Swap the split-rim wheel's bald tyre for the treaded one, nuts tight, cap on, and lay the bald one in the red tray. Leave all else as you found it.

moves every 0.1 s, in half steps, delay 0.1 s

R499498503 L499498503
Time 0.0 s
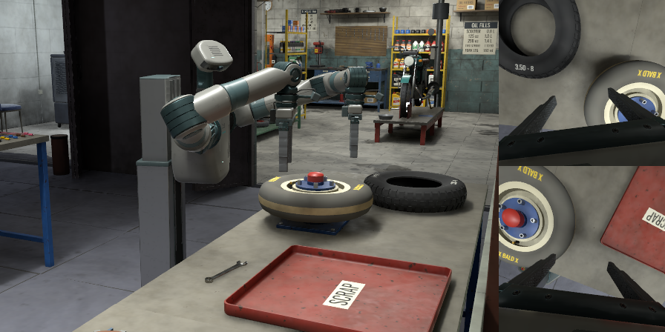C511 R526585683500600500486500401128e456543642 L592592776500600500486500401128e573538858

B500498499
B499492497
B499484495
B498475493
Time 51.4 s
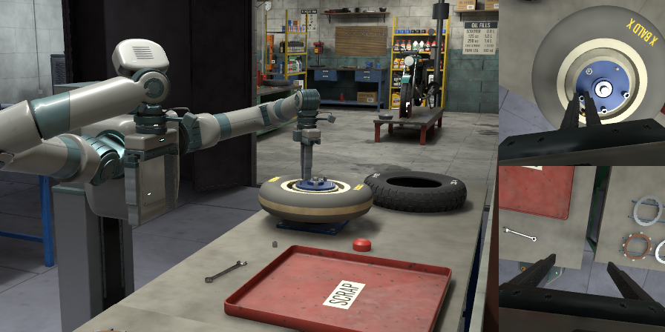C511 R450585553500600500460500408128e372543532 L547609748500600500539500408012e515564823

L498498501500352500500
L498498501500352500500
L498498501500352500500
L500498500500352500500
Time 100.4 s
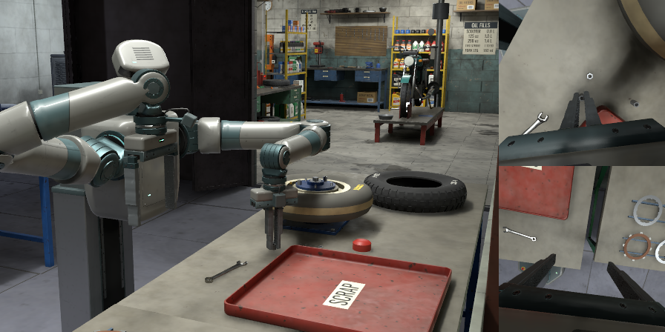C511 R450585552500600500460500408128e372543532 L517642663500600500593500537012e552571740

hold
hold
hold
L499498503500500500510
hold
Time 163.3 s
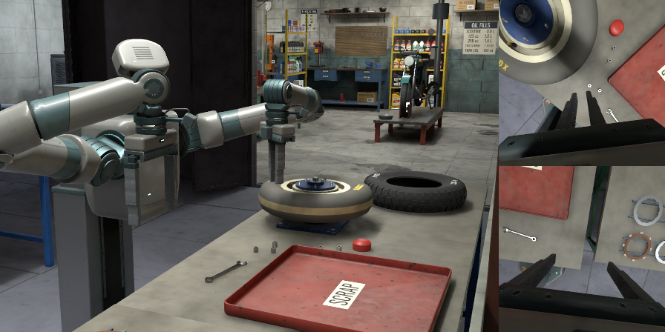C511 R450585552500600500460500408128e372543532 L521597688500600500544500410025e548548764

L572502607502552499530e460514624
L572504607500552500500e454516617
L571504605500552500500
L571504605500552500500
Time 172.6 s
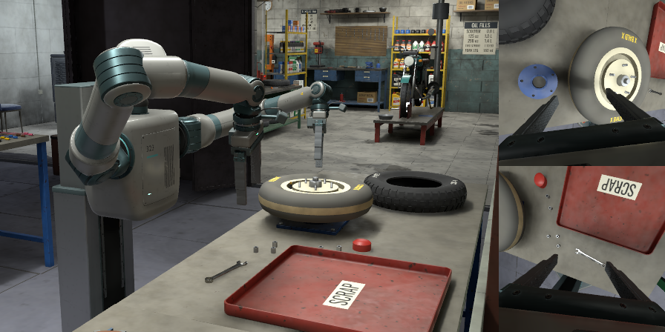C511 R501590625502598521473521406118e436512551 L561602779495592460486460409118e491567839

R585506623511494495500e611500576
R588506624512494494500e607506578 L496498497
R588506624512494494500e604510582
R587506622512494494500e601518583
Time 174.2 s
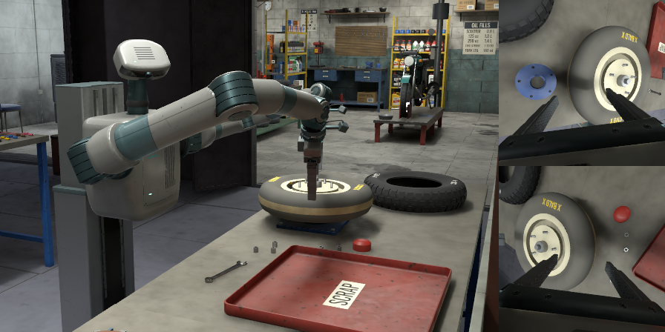C511 R548602693506592540486540410118e490526601 L561603778494591460486459410118e491568839

hold
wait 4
R496496497
L498496496
R495496498
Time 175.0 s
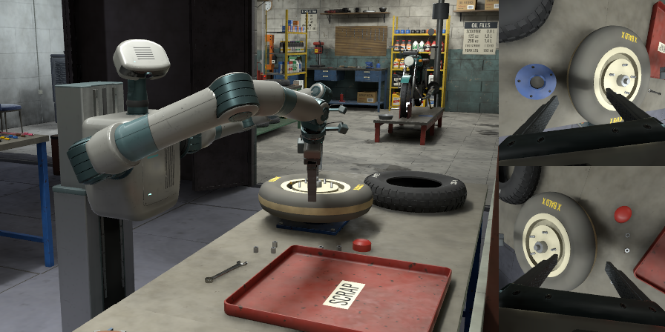C511 R548603693506591540486540410118e490526601 L561603778494591460486459410118e491568839

hold
hold
L497498499
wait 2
R500510504 L495510494
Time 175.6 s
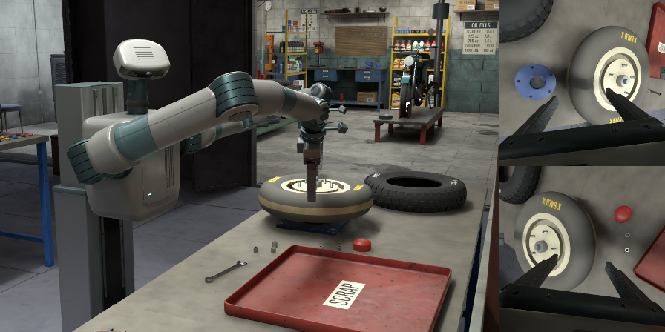C511 R548603693506591540486540410118e490526601 L561603778494591460486459410118e491568839

R501528511 L494526488
R501548520 L494548479498500501500
R502564526 L493562472
R503566528 L494566470
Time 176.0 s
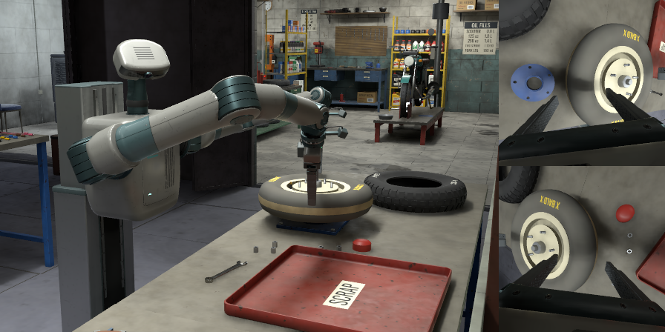C511 R548608695506591540486540410118e491528602 L560608776494591460486459410118e490568839

R503564528e522534529 L492562471500500500500
R500552522 L493552477
R500540518 L495540480
R497530513 L495528487
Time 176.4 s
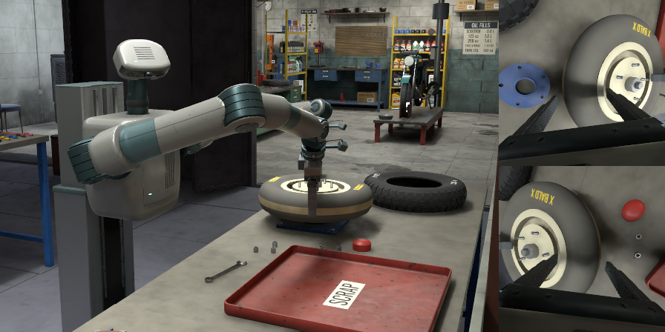C511 R549617699506591540486541410118e494533606 L560617772494591459486459410118e490568840

R499520507 L497520490
hold
R498504501 L497504495
hold
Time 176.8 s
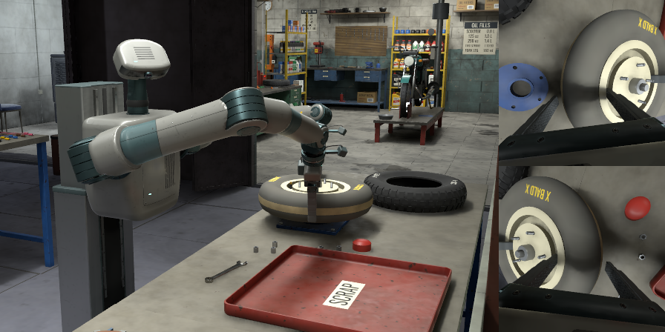C511 R549621701506591540486541410118e496536608 L560621770494591459486459410118e490569840

R498498501500500500460 L496498497500500500460
R498498501502500499460 L496496497500500500460
R497498499500500500460 L498498501502500499460
R496500497499498498460 L499498503503498501460
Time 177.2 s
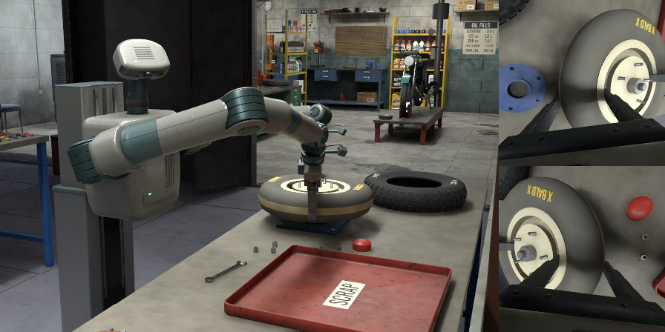C511 R549621702506591541485541410103e496536609 L559621769494591459485458410102e490569839

R496500497499496498460 L498498501503498501460
R497500499499496498460 L498498501503498501460
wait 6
R496484497 L498482501
R496470497 L498468501
R496452497 L498450501
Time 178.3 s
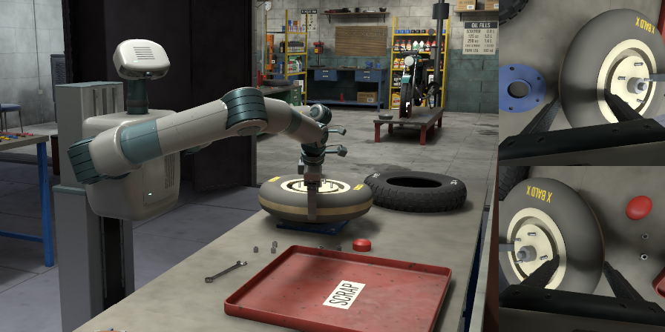C511 R549621702506591541485541410103e496536609 L559621769494591459485458410102e490569839

R496432497 L498432501
R496412497e486458507 L498412501
R495400498e484452508 L498398501
R495388496e480450505 L499386498
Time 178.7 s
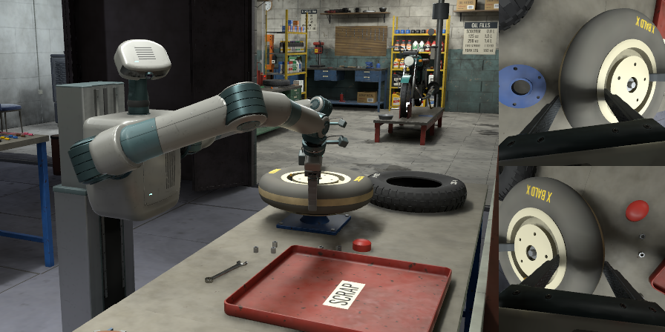C511 R549612702506591540485541410103e495532608 L559612769493591459485458410102e491568839

R495382491e479450502 L499380494
R494384474e475452490 L500382478502498499500
R493392454500500496500 L503390458502500499500
R491414424500502496500 L507412425502502499500
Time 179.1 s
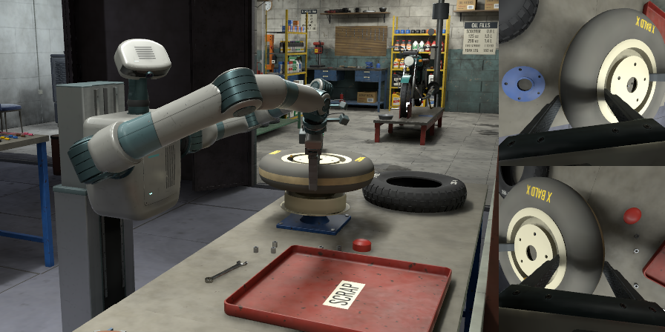C511 R550595700506591540485541410103e491524608 L559596768493591459485458410102e495567837

R489438395501504497500 L510434396502504499500
R488462376501506497500 L511458376503506501500
R488478367499506498500e458498405 L513474366503506501500e591484431
R488486365499506498500e456502405 L512482364502506499500
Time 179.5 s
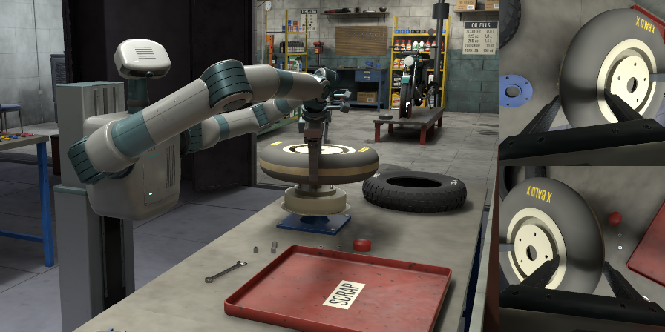C511 R549587685508591540481541411103e485519598 L561587752492591459482458411102e507565829

R488490365499506498500e454504409 L512486364502506499500
R486490366499506498500e452508410 L511486362502506499500
R485490364499506498500e452512414 L511486362502508499500
R487490363499506498500e451514417 L513486361502508499500
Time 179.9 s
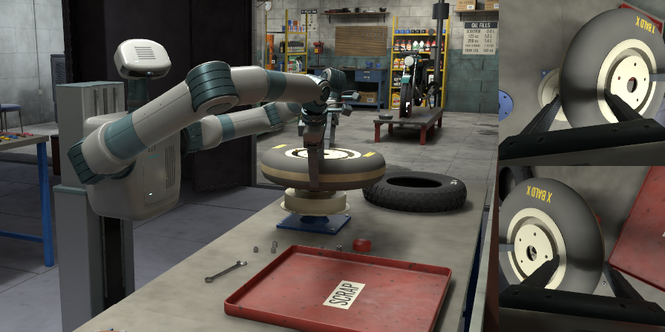C511 R548587665510591540477541412103e478520582 L563587731490591460477458412102e520563819

R488492365499506498500e451516422 L513488361502508499500
R488492365499506498500e451518426 L511488362502506499500
R486492366499506498500e451520431 L511488362502506499500
R487492368499506498500e451520435 L512488364502508499500
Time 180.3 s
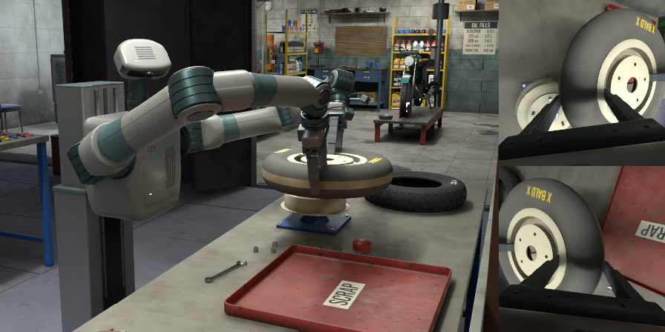C511 R547587644512591539473541413103e469522569 L566587709488591460473459413102e532561804

R487492368499506498500e451522439 L512488364502508499500
R488502369499506498500e455526442 L512498364502506499500
R488512369499506498500e459532445 L512508364502506499500
R488524371499506498500e459536447 L511522367502506499500
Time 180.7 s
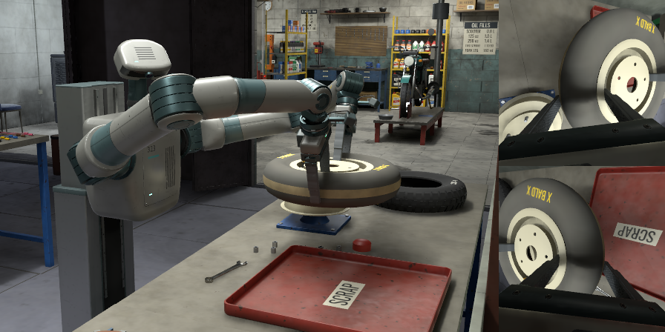C511 R546588623514591539468541415103e461525559 L568588688486591461469459414102e542560787

R488534376499506498500e464540451 L510530369500506500500
R488538378499506498500e466542455 L512536373500506500500
R489542380499506498500e467544456 L512536373502506499500
R488542378499506498500e471544461 L512538373501506497500
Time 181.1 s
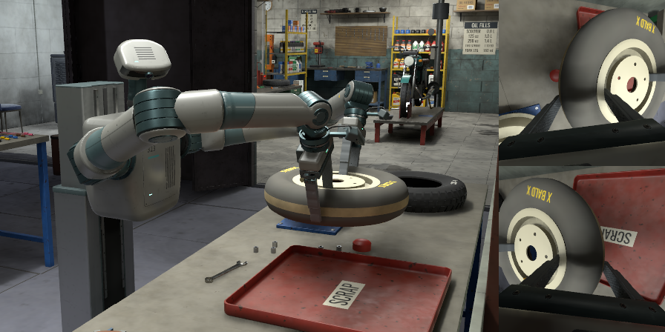C511 R545594604516591538464541416103e454530550 L570595667483591462465459416102e549561769

R488542378499504498500 L511538371501506497500
R489542380497506499500 L510538374499506498500
R489542382497506499500 L510538374500506500500
R489542382497506499500 L511538376500506500500
